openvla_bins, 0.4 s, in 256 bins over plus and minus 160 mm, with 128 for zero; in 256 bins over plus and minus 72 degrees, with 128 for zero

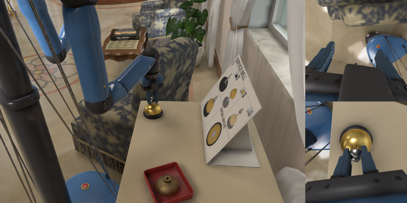R 0 -6 1231, 4 84 54, 94 -21 26, 25. L -436 -292 1600, 4 84 54, 67 38 -63, 94. Base. Camera 738, -4 -84 -54

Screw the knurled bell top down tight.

128 127 128 130 165 152 100 128 128 128 128 128 128 255 128 128 128
